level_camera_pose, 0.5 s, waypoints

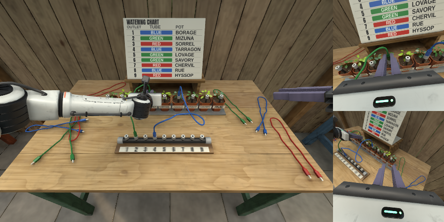R 380 287 363, -45 56 70, 84 0 54, 24. L -84 427 552, 0 45 89, 100 0 0, 13. Base. Head 0 45. Camera 574, 0 71 70, 100 0 0
R595572341455556570584500554024 L479607388500545589600500500013 B500500500 E500500

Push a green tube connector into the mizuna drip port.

L479608388500545589600500500000
